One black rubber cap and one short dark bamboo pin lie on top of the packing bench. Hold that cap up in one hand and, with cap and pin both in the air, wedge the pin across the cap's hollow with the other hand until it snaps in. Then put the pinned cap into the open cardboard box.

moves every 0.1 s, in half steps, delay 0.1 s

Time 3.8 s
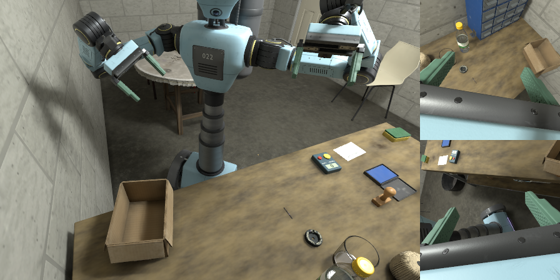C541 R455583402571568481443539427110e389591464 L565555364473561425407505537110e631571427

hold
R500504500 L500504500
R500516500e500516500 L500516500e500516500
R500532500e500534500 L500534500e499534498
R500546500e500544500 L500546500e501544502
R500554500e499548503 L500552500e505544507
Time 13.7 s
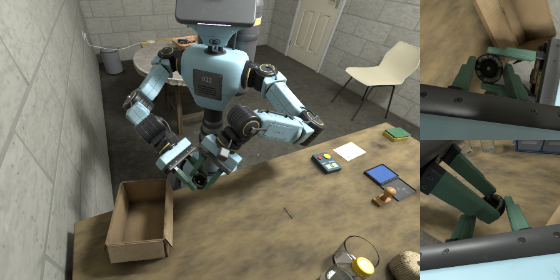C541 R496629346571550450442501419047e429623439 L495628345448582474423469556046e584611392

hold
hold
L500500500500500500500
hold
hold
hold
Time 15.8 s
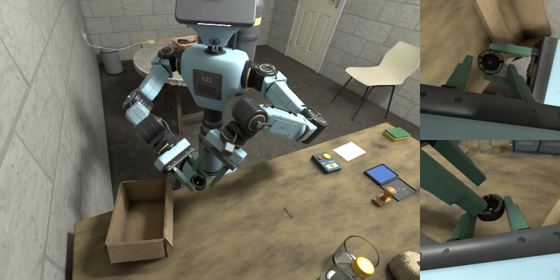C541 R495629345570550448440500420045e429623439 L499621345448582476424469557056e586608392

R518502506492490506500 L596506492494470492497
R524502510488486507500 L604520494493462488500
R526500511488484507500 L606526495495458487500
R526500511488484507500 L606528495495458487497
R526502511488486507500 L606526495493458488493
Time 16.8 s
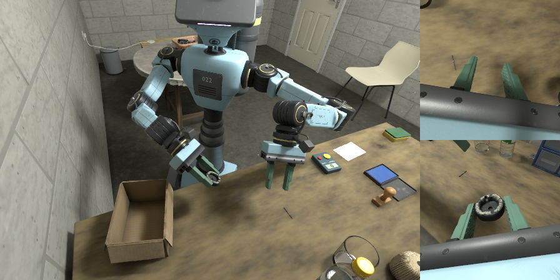C541 R506630349575548456461479410045e433624438 L555630341494584445401490496042e617608410

R510500502494496502500 L574566500495458487500
L548582500495460487500
R501502502500498500500 L523584499495468489500e493520494
L506574500
L500556500499496498500
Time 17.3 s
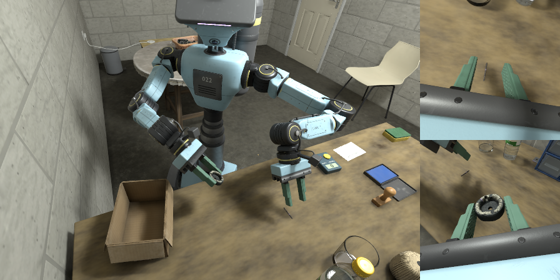C541 R508630350576549457464476410045e434624437 L572648341524579444408500460042e620612413

R500498500 L501540502
L500524500
L500512500
hold
hold
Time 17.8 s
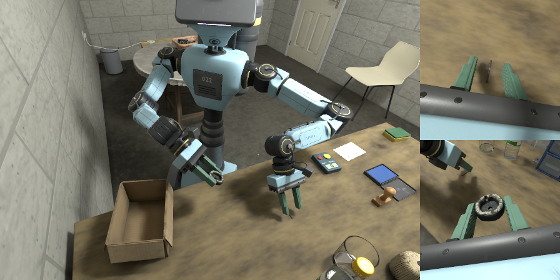C541 R508630350576549457465476410045e434624437 L572658341526579444409500459042e620614413

L498498501500500500474
L498502501
L499506498
L499510498500502500500
L497510499
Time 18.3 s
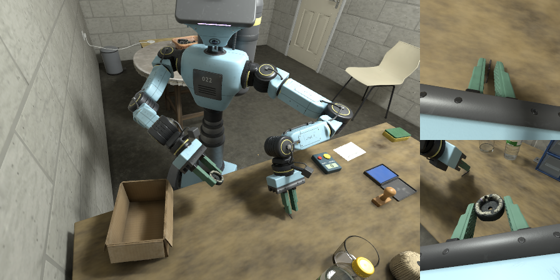C541 R508630350576549457465476410045e434624437 L572659341526579444409500459016e620614413

L498508501
L498508501500502500500
L498510501
L500512500
L500512500
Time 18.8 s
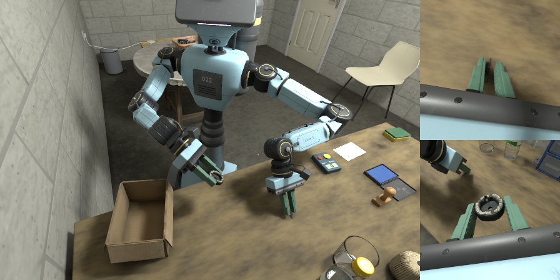C541 R508630350576549457465476410045e434624437 L571662341525579444408500460016e620615413

L500512500
L500510500
L500500500
hold
hold
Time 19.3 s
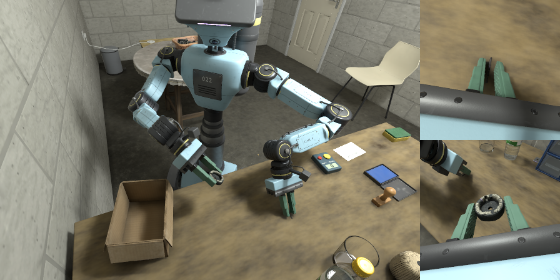C541 R508630350576549457465476410045e434624437 L571663341525579443408500460016e620616414

hold
hold
hold
L500500500500500500484
hold
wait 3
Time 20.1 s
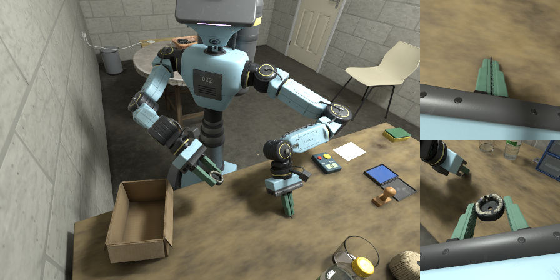C541 R508630350576549457465476410045e434624437 L571663341525579444408500460002e620616414

hold
L500486500499494509500
L498470501499486518500
L496464502496474532500
L496468500495462545500
L494470500496456552500
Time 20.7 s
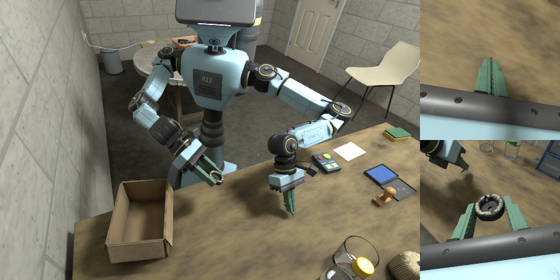C541 R508630350576549457465476410045e434624437 L571657341518582445417483447002e621614415

L490470502498454553500
L488468503500454552500
L488470503504454550500
L486472502506454550500
L482472503508452551500
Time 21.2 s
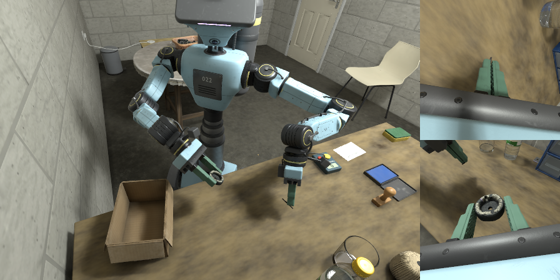C541 R508630350576549457465476410045e434624437 L568649342500586450464453420002e624612417

L480472504512452549500
L477474503514452548500
L473476503516452548500
L472476505517452547500
L472478505520452544500
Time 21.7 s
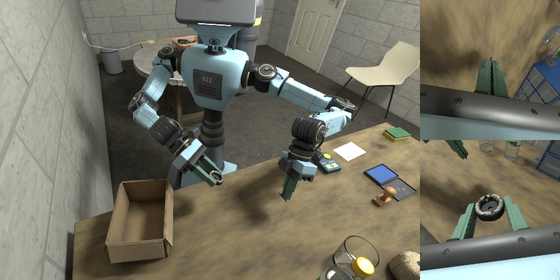C541 R508630350576549457465476410045e434624437 L561641343481588456525461411002e624611417

L472480505523452545500
L467480505525454544500e495494493
L467482505527454543500e495494493
L467482505530454541500e492504492
L467484505532454541500
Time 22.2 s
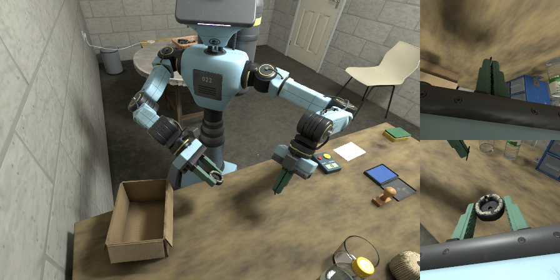C541 R508630350576549457465476410045e434624437 L553636344463585464571501430002e623611416

L467484505535454537500
L466482508537454537500
L468482507539456536500
L467482505541458535500
L467484505544458533500
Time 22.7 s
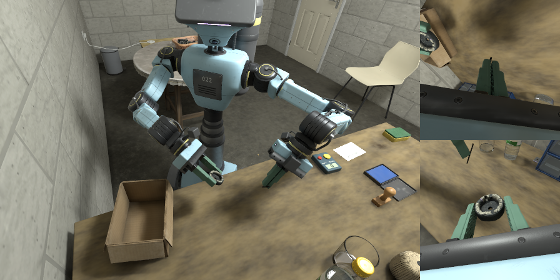C541 R508630350576549457465476410045e434624437 L544631346446580474584547473002e620612413

L468482507545458531500
L468482507545460531500
L467482505547460530500
L467484505551462529500
L468484507552464526500
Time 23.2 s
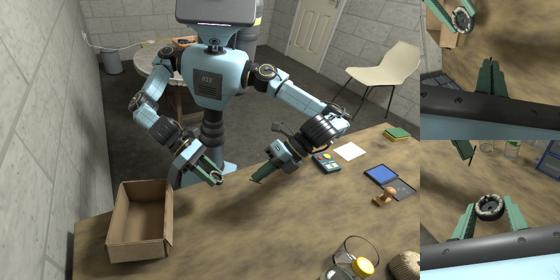C541 R508630350576549457465476410045e434624437 L535626348432572484565569531002e617614410

L468484507554464525500e489498489
L466484506556466524500
L466486506557468522500
L466490508558470519500
L466490508560472518500
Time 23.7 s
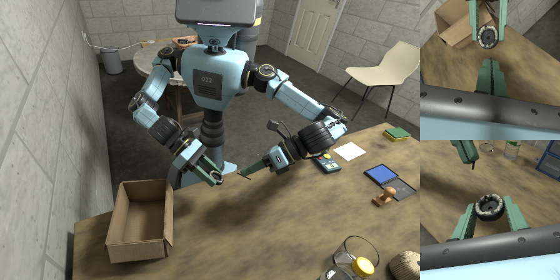C541 R508630350576549457465476410045e434624437 L526622349420560495533549580002e613615407

L466492506557474517500
L463498505542480513500
L464504502525488507500
L468506502512496504500
L477508501
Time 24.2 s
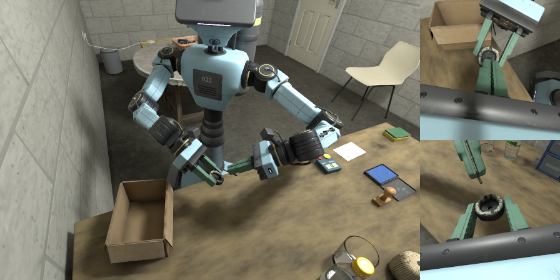C541 R508630350576549457465476410045e434624437 L516621351414551502513516598002e608618404

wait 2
L500500500
hold
L498500501
L492502501
L483504501500498500500
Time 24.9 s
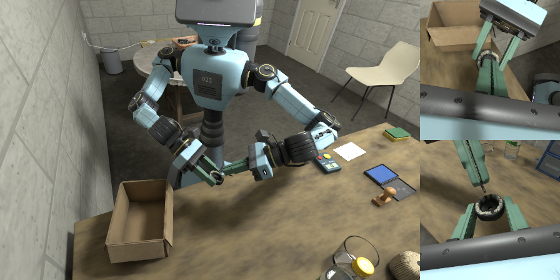C541 R508630350576549457465476410045e434624437 L514622351414551503513516598002e606619403

L478506500
L478508500
L485508500
L491506499
L496506500
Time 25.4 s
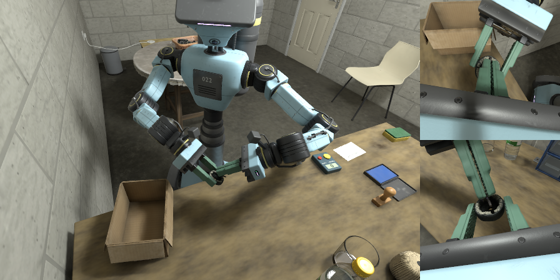C541 R508630350576549457465476410045e434624437 L509624351414551502512516598002e604620402

L497506499
L497506499
R500500500500500500490 L496504500
L494504500
L494502500
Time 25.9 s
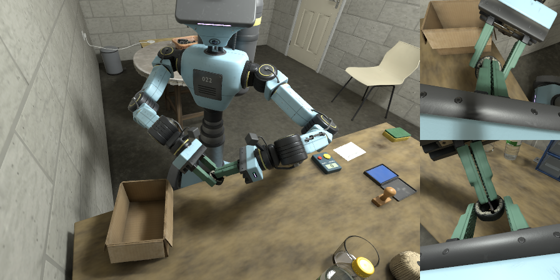C541 R508630350576549457465476410044e434624437 L508625351414551502512516598002e603620402

R500500500500500500490 L494502500
R503498501500500500490 L496504500
R503498501500500500490 L497510499
L499514498
L499514498
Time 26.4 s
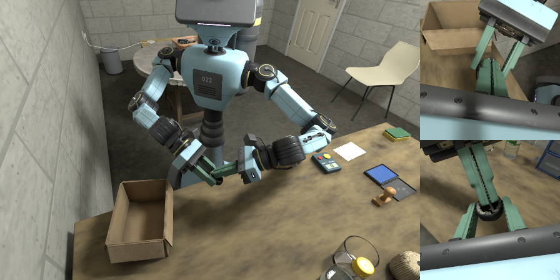C541 R508631350576549457464476410040e434624437 L507626351414550502512516598002e603621401

L497516499
L497518497
L495520498
L495522498
L493522499500500496500
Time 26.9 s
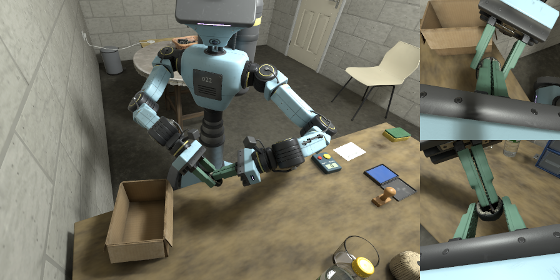C541 R507632350575550457464476410040e434624437 L506628350413550502512516598002e602622402

hold
L496518500
L501508502
L503500503
L505494502
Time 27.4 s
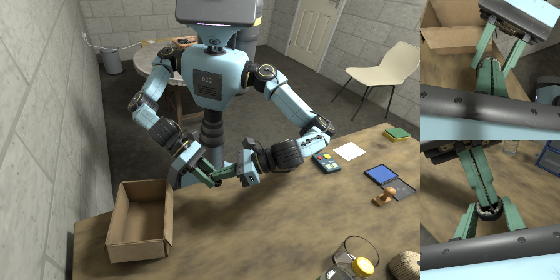C541 R507632350575550457464476410040e434624437 L506628350414550502512516598002e602622402

L504492500
L503494501
hold
hold
hold
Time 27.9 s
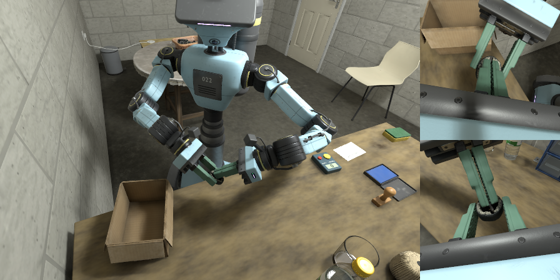C541 R508630350576549457465476410040e434624437 L507626351414551502512516598002e603621402

hold
L496498502498504501500
L494496502497508499500
L494494502497506499500
L496496502
L500500504
hold
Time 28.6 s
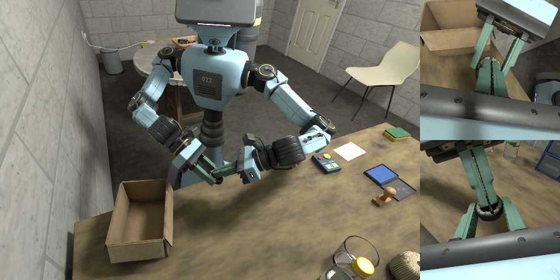C541 R508630350576548457464476410040e434624437 L507626351415552504515517597002e601620401

L499500498
L498500494
L498504496
L500510500
L500514500
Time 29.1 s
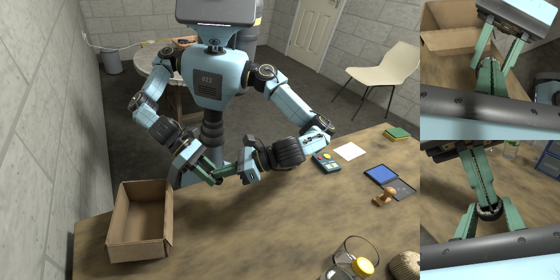C541 R507630350576549457464476410040e434624437 L507626351415552505516517597002e601621401

L497514497
L495516498
L495518498
L495520498
L492522497
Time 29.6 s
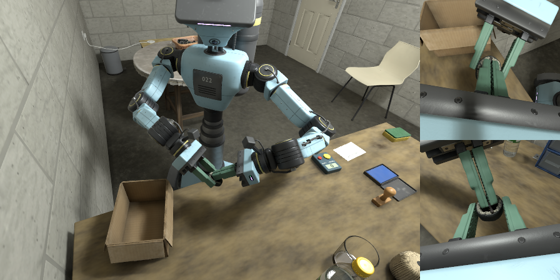C541 R507632350575550457464476410040e434624437 L506628351414551505516518597002e601622401

L493524499
R508486503498498496490 L493524499
R508484503498496496490
R509482505498496494490 L496516500
R509482505498498494490 L501504502
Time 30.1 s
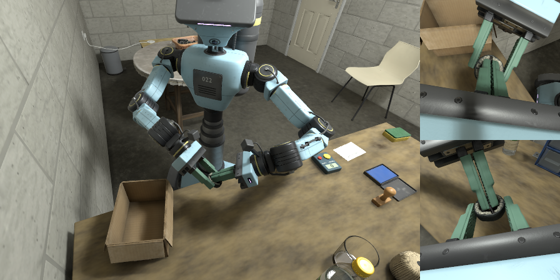C541 R507632349575551457464476410046e434624437 L506630350414550504515518597002e601623401

R509482505498498496490 L505492502e504486498
R506486504498498496490 L508486503
L508484503
R500500500500498500500
hold
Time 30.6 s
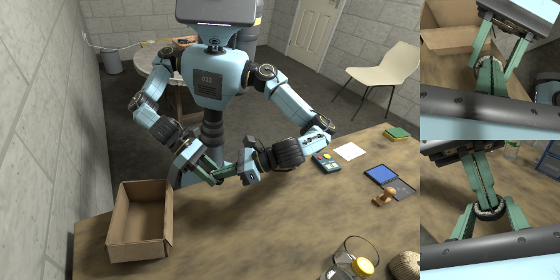C541 R508630350576548457464476410048e434624437 L507627351415552504515517597002e602620401

hold
hold
L500500500
L499504498
L497504499
L498504501500502500500
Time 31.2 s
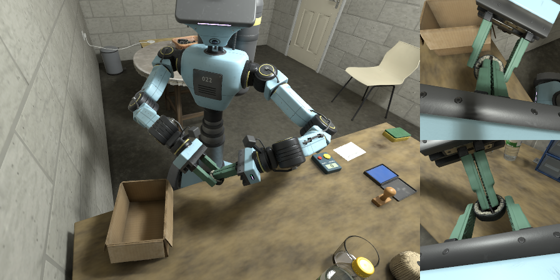C541 R508630350576548457464476410048e434624437 L507627351414552504515517597002e602620401

L501498502
L503494501
L503494501
L503494501
hold
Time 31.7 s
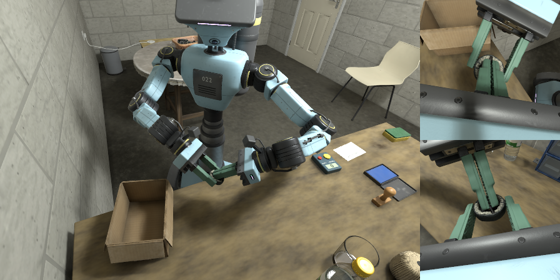C541 R508630350576548457464476410048e434624437 L507627351415552505516517597002e602620401

hold
L500504500
L497510499
L495514498
L495512498
L497510499
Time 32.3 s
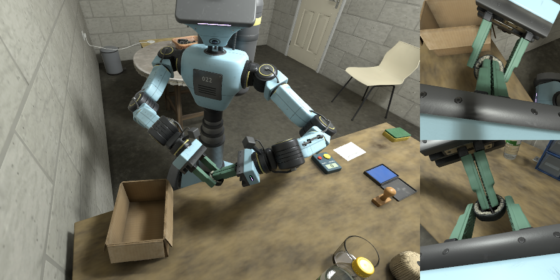C541 R508631350576549457464476410048e434624437 L506628350414551505516517597002e601621401

L498508501
L501502502
L503498501
L503498501
hold
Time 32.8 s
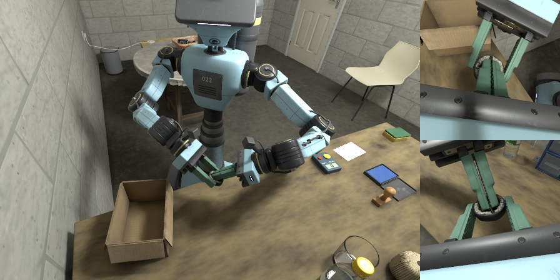C541 R508630350576549457464476410048e434624437 L507628351414551505516517597002e601621401

hold
R500498500500498500515
hold
R498500501500500500500
R498502501
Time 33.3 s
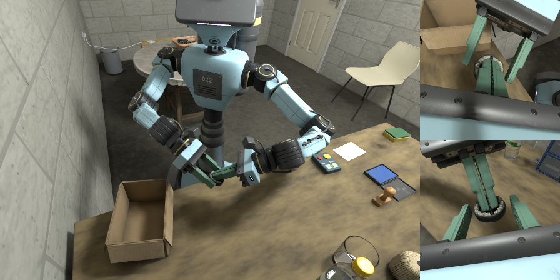C541 R508630350576549457465476410063e435624437 L507628351415552505516517597002e601621401

R496500502 L502496499498500501500
R484490509 L513488499493504499500
R465480521 L522478500483508496500
R444472532 L512470502464516491500
R433468541502504499500 L496468502447524487500
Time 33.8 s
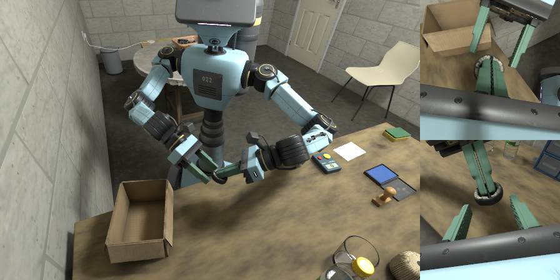C541 R503627353576549457464476410063e430624438 L510625350416554504521526594002e603620401

R434474539507520497500 L481470501441530483500
R442484533512538493500 L474474500443532483500
R446488531514546492500 L470478502443534483500
R444488532514548492500 L467482503444534480500
R444488532517548493500 L466484501446536479500
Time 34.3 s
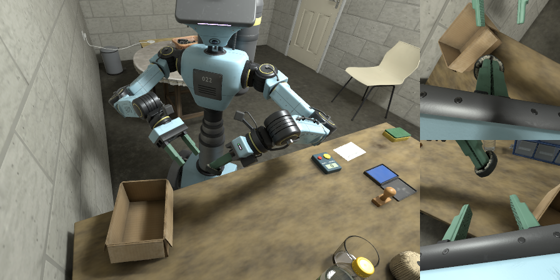C541 R486621363563550441439485422063e411625447 L504618351425566495552564557002e597614397

R444490532517548493500e470500521 L464486498448538479500
R448490531514546492500 L464490496450538478500
R452494526514542492500 L463492494449538476500e461470484
R463494520511532495500 L463494494451540475500
R474494515507522497500 L464498491454542474500
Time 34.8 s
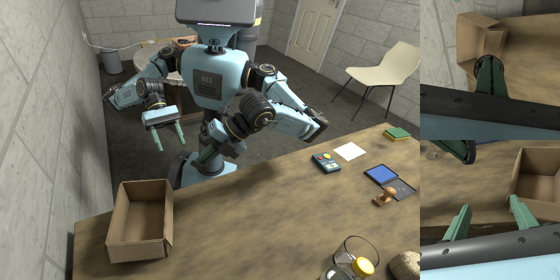C541 R472619371538556426412498453063e402625454 L493614350437576484577564500002e586608392

R486496508504512498500 L463502489456544473500
L461502490457546470500
L463504489459546469500
L464506487461546469500
L464508487463546468500
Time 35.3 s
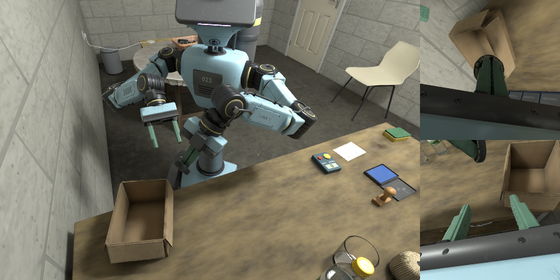C541 R469618373533557425408500460063e401625454 L483615347450584476578530445002e573601389

L464510487465548467500
L465510484466548466500
L465510484468550466500
L466512486469550463500
L468512485474548463500e447474509
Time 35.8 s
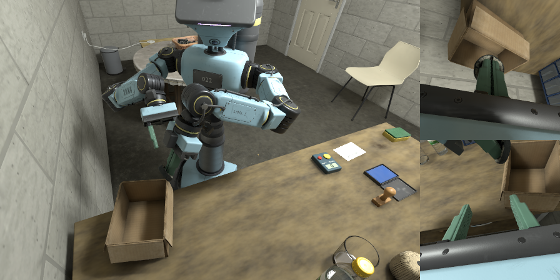C541 R469618373533557425408500460063e401625454 L473618343465588468546486412002e558596389

L470512486482534473500
L476508488489520485500
L487504495
L497500499497502499500
R501500502
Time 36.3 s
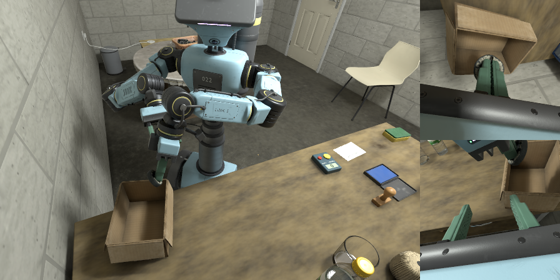C541 R469618373533557425408500460063e401624454 L467620340474589464521469407002e547592391

L500500500
R498500501 L497504499
R492500506 L492520490501500502500
R486500512 L484538483500498504500
R478502520 L479552476
